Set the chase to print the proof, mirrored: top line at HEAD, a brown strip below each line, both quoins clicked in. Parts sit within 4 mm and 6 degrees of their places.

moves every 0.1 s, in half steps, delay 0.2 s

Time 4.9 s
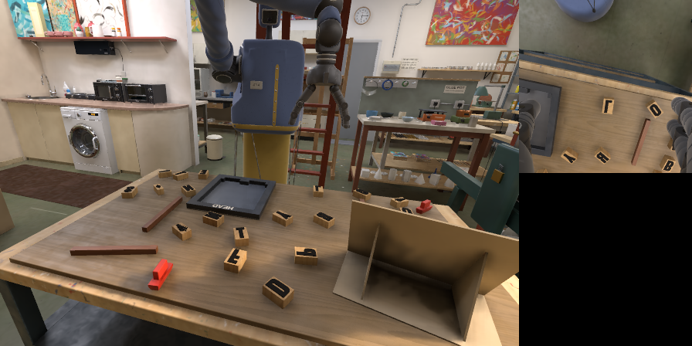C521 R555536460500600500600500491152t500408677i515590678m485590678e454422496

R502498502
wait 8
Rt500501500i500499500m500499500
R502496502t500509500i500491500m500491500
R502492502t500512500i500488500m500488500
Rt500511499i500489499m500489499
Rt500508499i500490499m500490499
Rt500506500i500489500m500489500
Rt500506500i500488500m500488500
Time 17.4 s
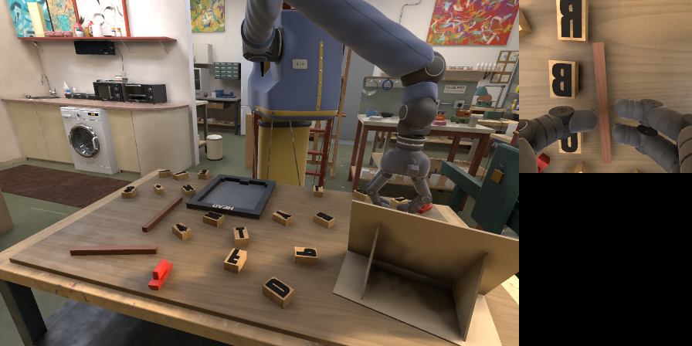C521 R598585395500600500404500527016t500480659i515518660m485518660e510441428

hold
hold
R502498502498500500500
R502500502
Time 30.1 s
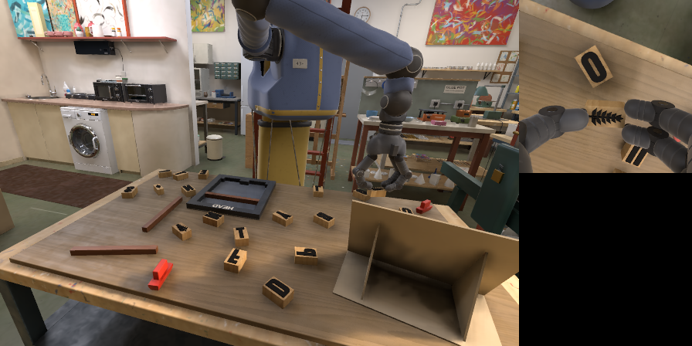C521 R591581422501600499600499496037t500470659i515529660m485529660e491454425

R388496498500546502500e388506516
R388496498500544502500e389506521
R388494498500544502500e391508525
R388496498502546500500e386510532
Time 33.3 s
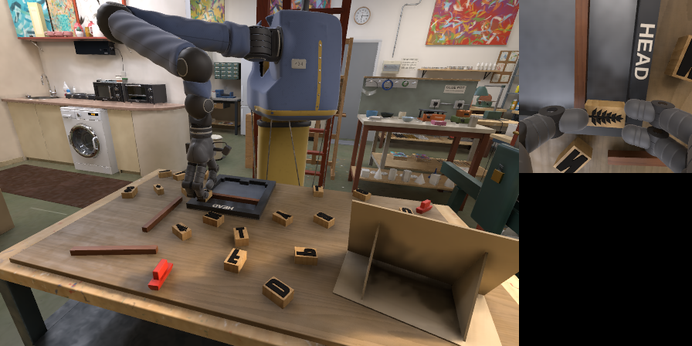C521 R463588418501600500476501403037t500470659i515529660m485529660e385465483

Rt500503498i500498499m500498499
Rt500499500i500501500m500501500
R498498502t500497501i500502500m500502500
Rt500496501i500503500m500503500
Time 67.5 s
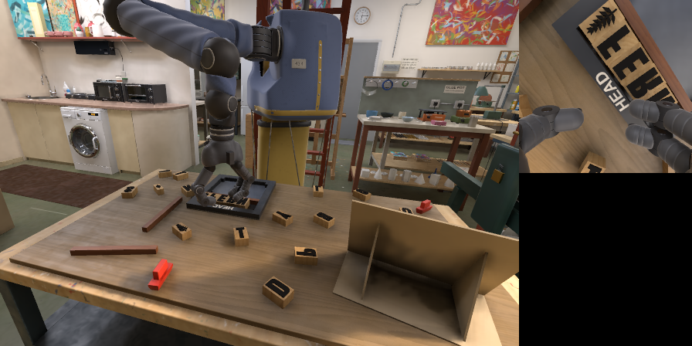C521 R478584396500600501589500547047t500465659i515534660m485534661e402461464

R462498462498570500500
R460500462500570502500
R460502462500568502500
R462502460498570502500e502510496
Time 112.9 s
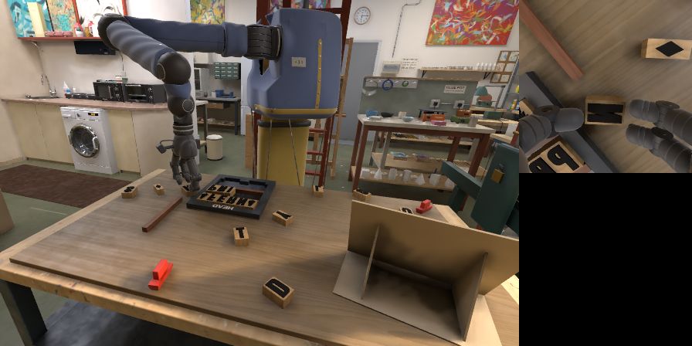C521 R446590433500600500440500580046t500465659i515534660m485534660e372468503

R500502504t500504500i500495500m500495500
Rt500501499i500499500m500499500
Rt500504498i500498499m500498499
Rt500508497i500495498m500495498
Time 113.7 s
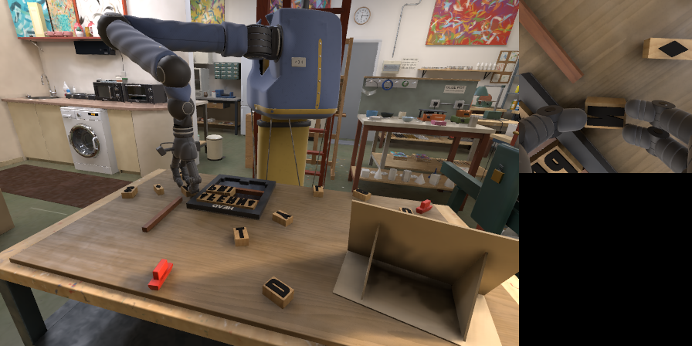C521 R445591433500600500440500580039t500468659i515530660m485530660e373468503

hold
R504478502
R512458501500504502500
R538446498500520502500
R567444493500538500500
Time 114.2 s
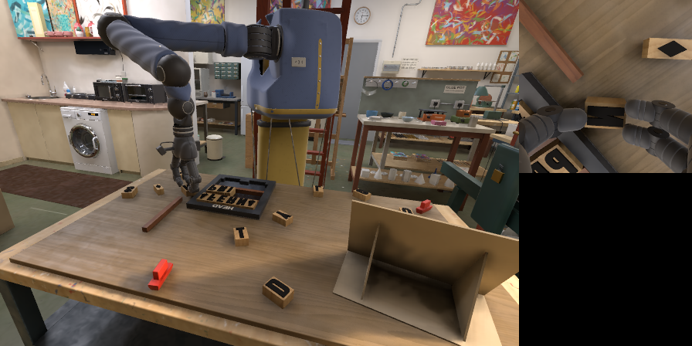C521 R446588433500600500441500581039t500468659i515530660m485530660e372467504

R590462489500552500500
R602482489500560500500
R606496489500564500500
R604500489500562500500
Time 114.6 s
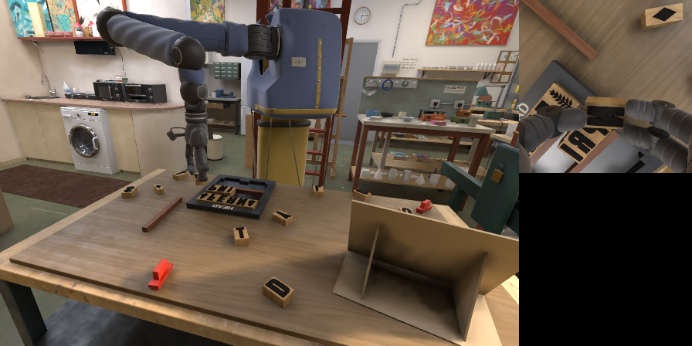C521 R461579431500600500469500595039t500468659i515530660m485530660e380465490

R593506492500556500500
R579510494500548500500
R553512497500532500500e534490459
R528512499500516498500
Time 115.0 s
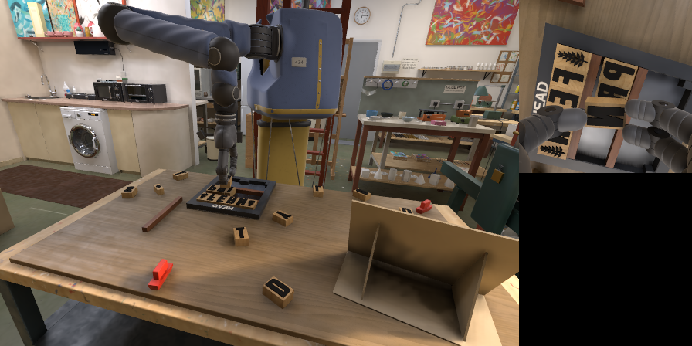C521 R483580428499600500513500599039t500468659i515530660m485530660e392466473

R510506501498506498500
hold
hold
R504496502500500500500
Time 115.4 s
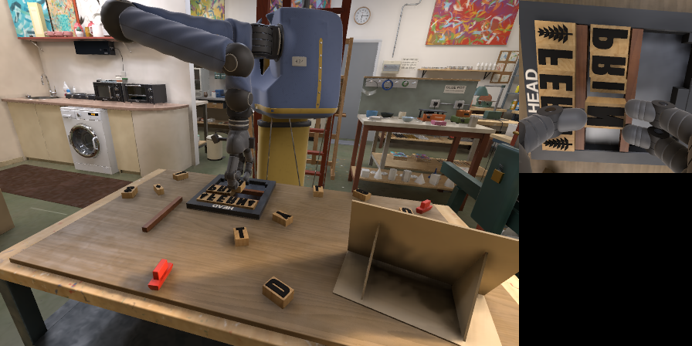C521 R488583428500600500525500597039t500468659i515530660m485530660e395465470

R504496500
hold
R502500502
R504504504500500502500
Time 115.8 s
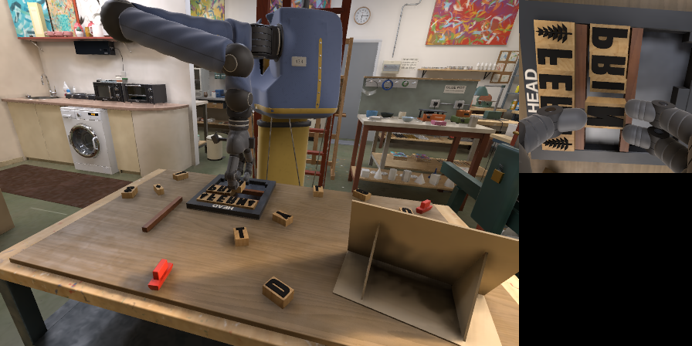C521 R488583427500600500525500597039t500468659i515530660m485530660e395465470

R504510504500500504500
R502516502500500504500
R500520502501500506500e514502485
R500518502501500506500e516494484
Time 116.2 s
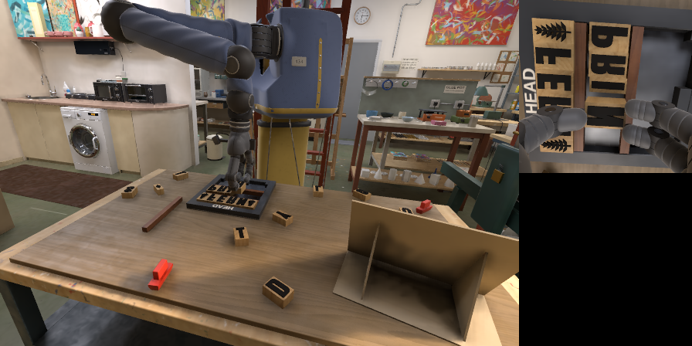C521 R489585428498600500525500597039t500468659i515530660m485530660e397466468

R500512502e511488491
R495506506500500502500t500510496i500493497m500493497e502488498
Rt500503499i500497499m500497499
Rt500499500i500501500m500501500
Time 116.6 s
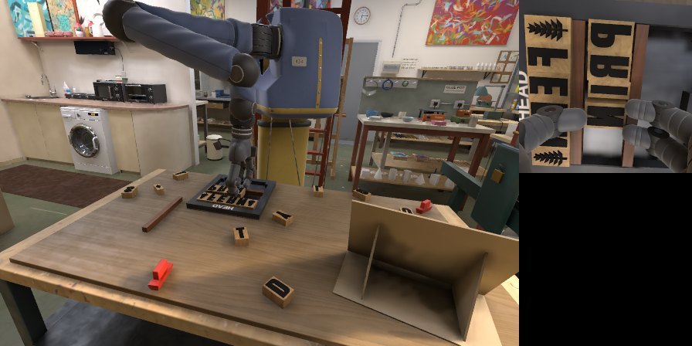C521 R488589427495600501525500597039t500468659i515530660m485530660e400464465

Rt500498500i500502500m500502500
Rt500497500i500503500m500503500
Ri500502500m500502500
Rt500499500
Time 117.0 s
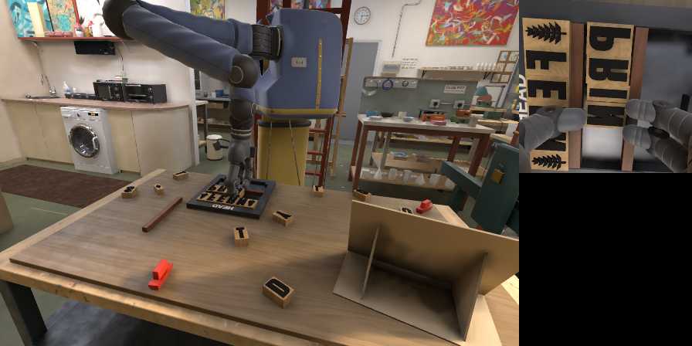C521 R487589428495600501525501597041t500467659i515531660m485531660e400463465

hold
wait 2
R502488500500502500500
R502480498500506500500
R503476486498524496500
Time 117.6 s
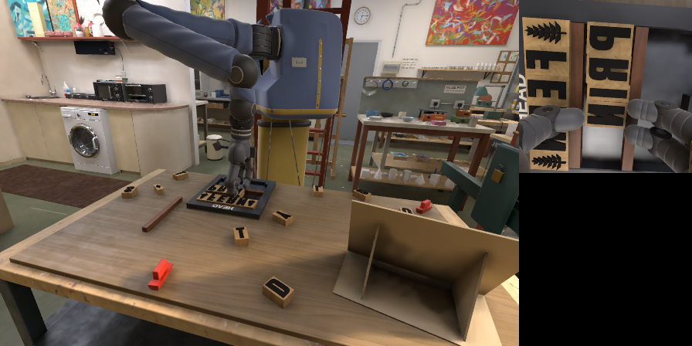C521 R487589428495600501525500597044t500466659i515532660m485532660e400463465

R505478470497544494500t500499500i500502500m500502500
R504482458497558494500
R507488452498568496500e509500493
R509492451498572498500e516498486
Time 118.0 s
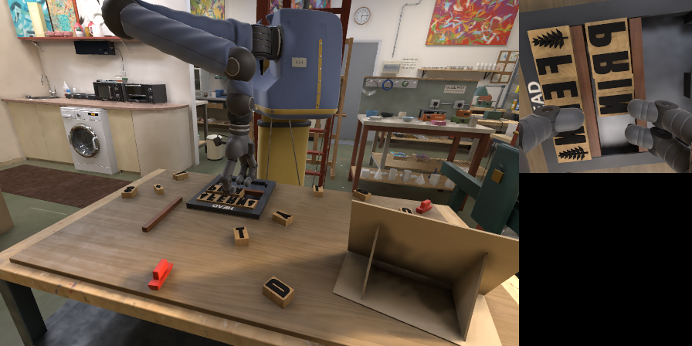C521 R488585421499600500553500585046t500465659i515534660m485534660e398463467

R509492449498572500500
R507494450500572502500
R507496450500572502500
R509496449498572500500
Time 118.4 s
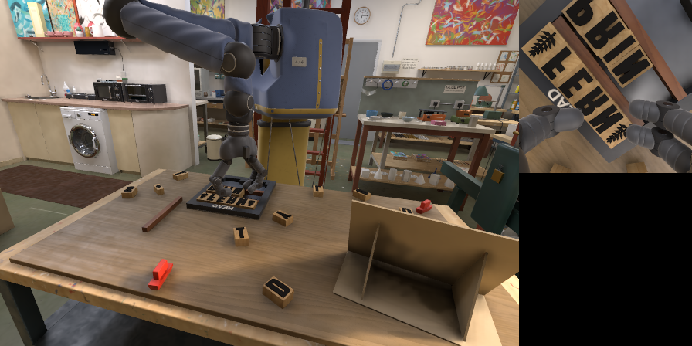C521 R490584410500600501590500544047t500465659i515534660m485534660e403463462

R507496450498572500500
R507496450498572502500e522502478
R507498450498572502500e525502476
R509498451498572500500e525510476
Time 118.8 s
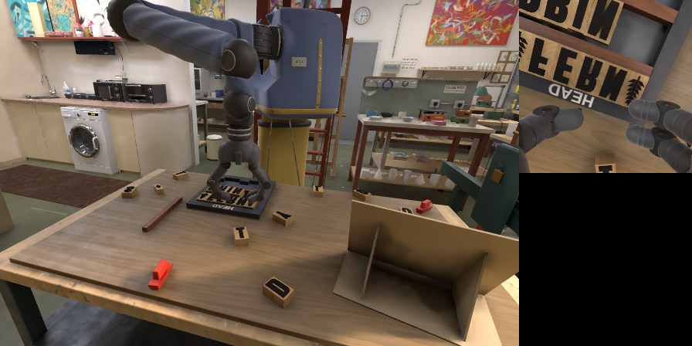C521 R491584398500600501599500490047t500465659i515534660m485534660e408465458

R509500453498572500500
R509502451498572502500e533490473
R507502450498572502500e535490474
R507498448498572500500
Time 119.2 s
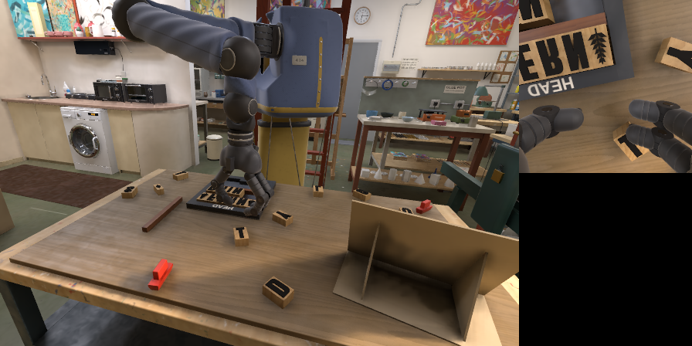C521 R493585387500600501579500439047t500465659i515534660m485534660e415465453

R507502452498572500500
R507506456498564502500e539486476
R508508465498554502500e537482476
R506504477498536500500
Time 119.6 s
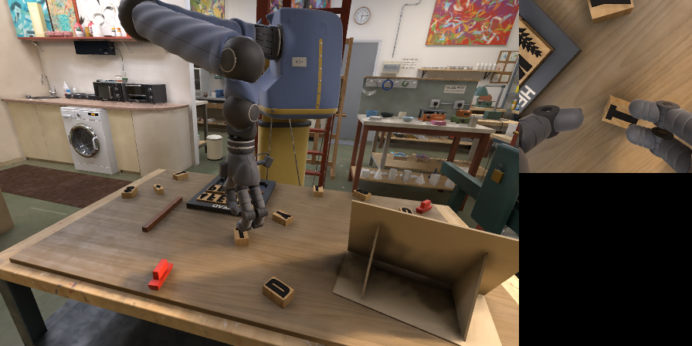C521 R494586375500600501537501407047t500465659i515534660m485534660e422464448

R501508492498518500500
R500502498498506500500
hold
hold
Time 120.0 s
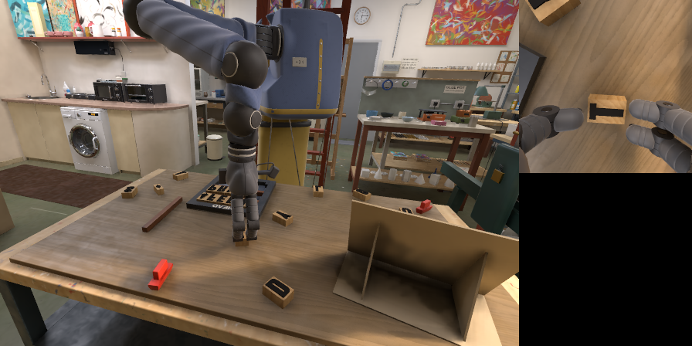C521 R494588372500600500519500402047t500465659i515534660m485534660e424465446

R504500502500500500500
R504504502
R502508502
R502508502t500503500i500496500m500496500
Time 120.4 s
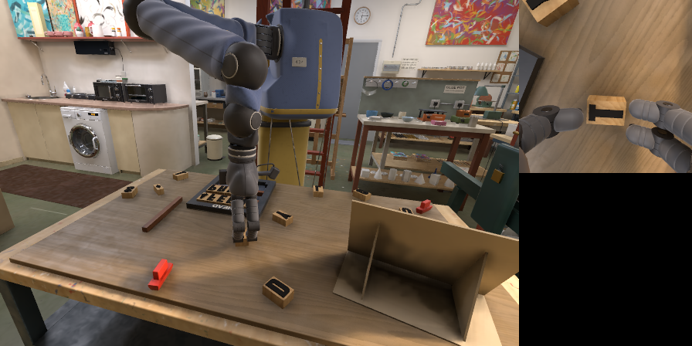C521 R495589371500600500519500402047t500465659i515534660m485534660e424465446

R502506502m500495500
R502502502i500495500m500495500
Rt500502500i500499500m500499500
Rt500504498i500498499m500498499
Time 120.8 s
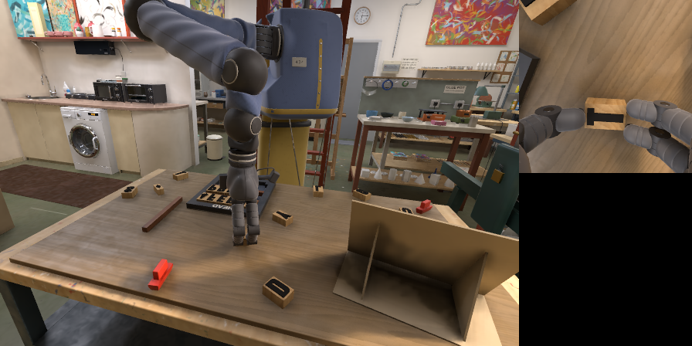C521 R495591371500600500519500402040t500467659i515530660m485530660e425466446

Rt500505498i500497499m500497499
Rt500505498
Rt500505498i500496498m500496498
Rt500506497i500495498m500495498
Rt500507497
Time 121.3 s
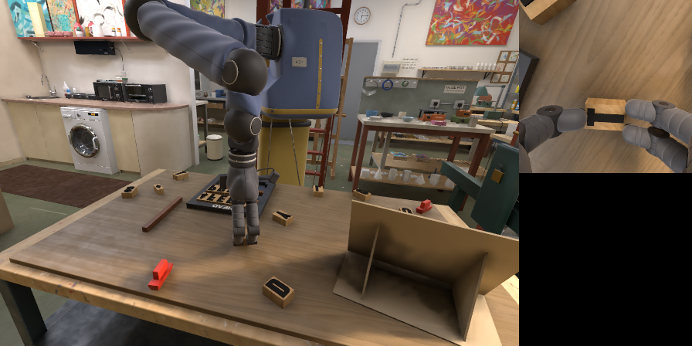C521 R495591371500600500519500402039t500468659i515530660m485530660e425466446

Rm500494498
R502492504500498500500
R501478510500492500500t500508497i500494498
R502462516500480500500
R503462530500460500500t500509496i500493497m500493497
R502470542500444500500e483480512
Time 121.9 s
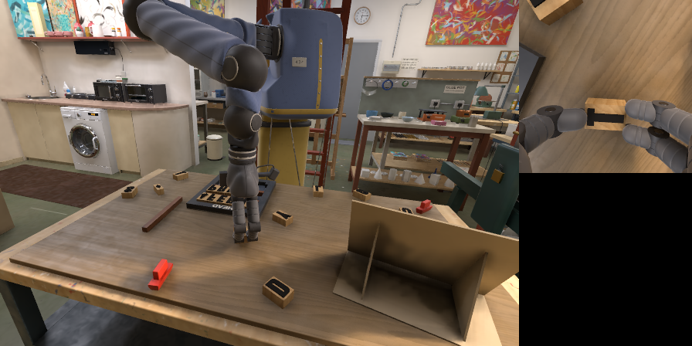C521 R495587373500600500527500404039t500468659i515530660m485530660e423464447

R501478548500434500500t500510496i500492497m500492497e480476514
R503482549500432500500
R503484551502432500500t500511495i500491497m500491497
R501486550502432500500
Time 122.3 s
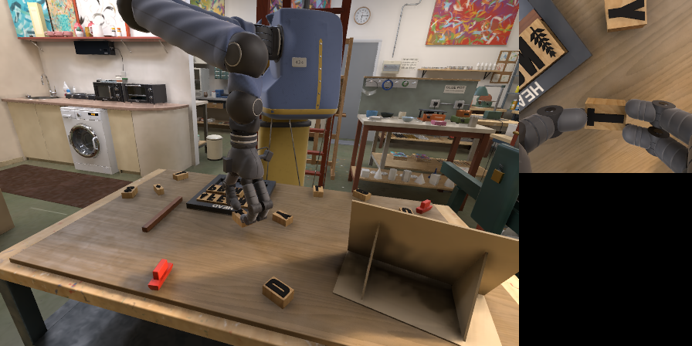C521 R495582383500600499568499427039t500468659i515530660m485530660e418459450

R503486551502432500500t500512494i500490496m500490496e485486512
R503486551502432500500e485484512
R503486549502432500500e485488512
R503490549500432500500e482492514
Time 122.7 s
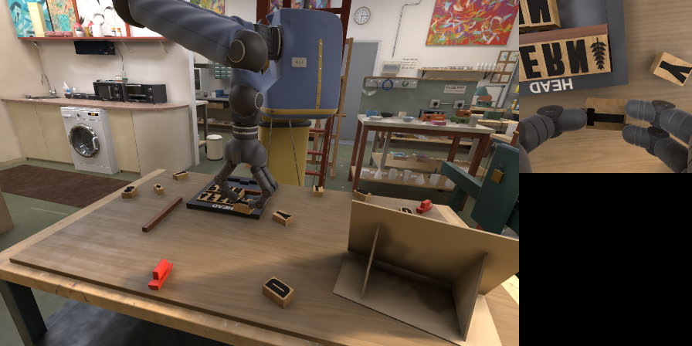C521 R495580393500600500596500471039t500468659i515530660m485530660e414455454

R501496550500432500500e482496514
R501498550502430500500e485496512
R503498551502430500500e485494512
R503498551502432500500e485496512
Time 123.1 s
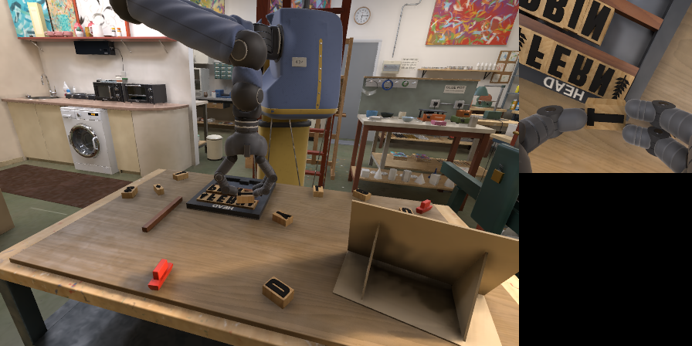C521 R495579404500600499597500524039t500468659i515530660m485530660e410453457

R503498551500432500500e487498513
R503500551500432500500e489498511
R501500550502432500500e485500512
R503502549502434500500e487500511
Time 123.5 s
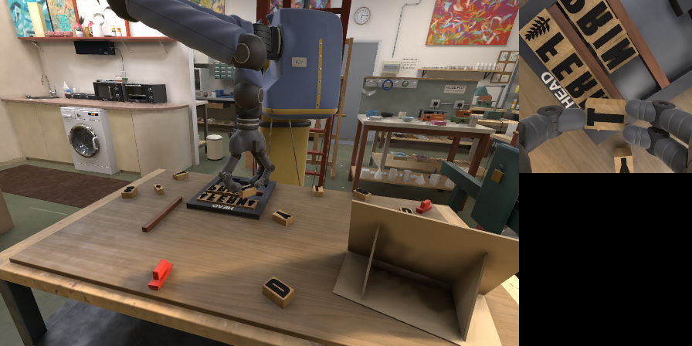C521 R495580415500600499572501570039t500468659i515530660m485530660e407452460

R503506545500440500500e487504511
R502508538500448500500e489504509
R501510526502466500500
R503508514502484500500
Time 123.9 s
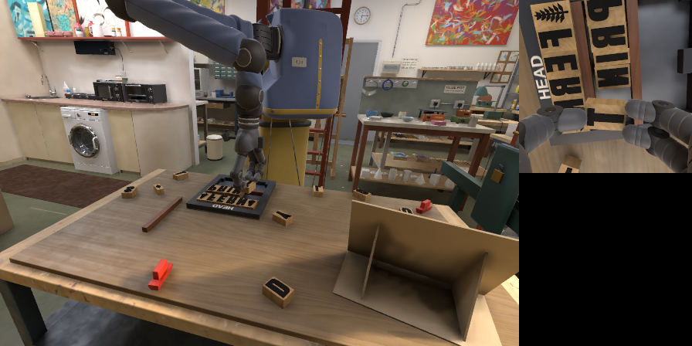C521 R495581424500600499533501595039t500468659i515530660m485530660e405451462

R501504506500494500500
hold
hold
hold
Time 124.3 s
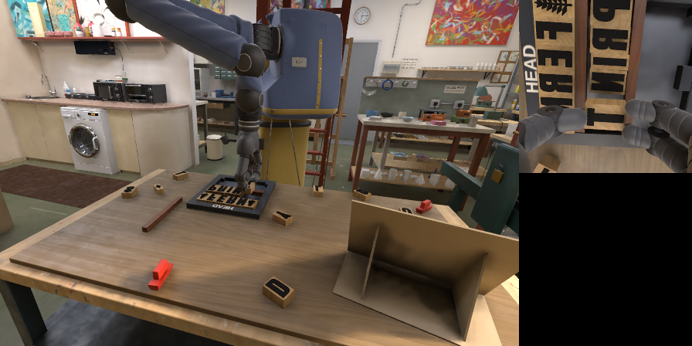C521 R495583426500600500525500597039t500468659i515530660m485530660e405452462

R502500502
R504504502500498502500
R504510502499498506500
R504516502501500508500
R502518502501500506500
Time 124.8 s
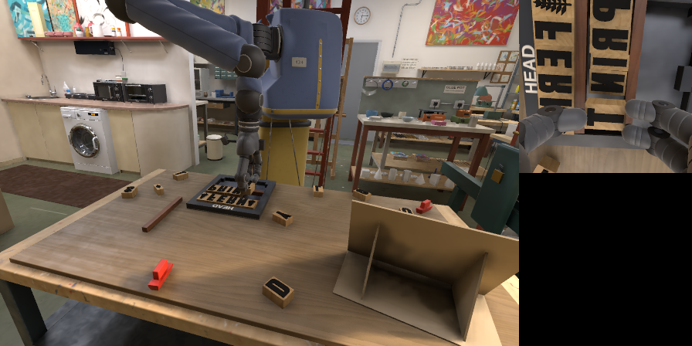C521 R496584426499600500524501597039t500468659i515530660m485530660e406452460

R500518504501500506500
R495512506501500506500
R496506504t500510496i500493497m500492497
Rt500503499i500497499m500497499
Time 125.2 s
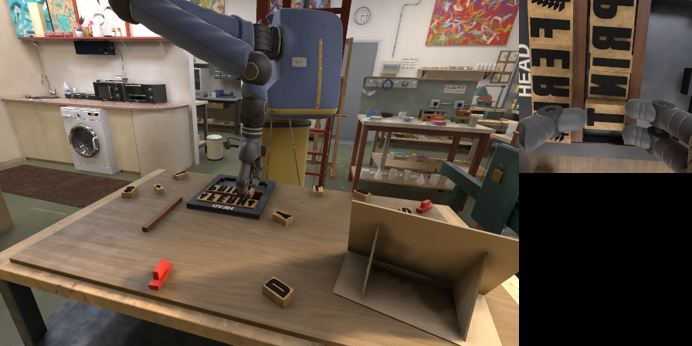C521 R495589426494600501524500597039t500468659i515530660m485530660e411454456

Rt500499500i500501500m500501500
Rt500498500i500502500m500502500
Rt500497500i500503500m500503500
R502498502t500498500i500502500m500502500
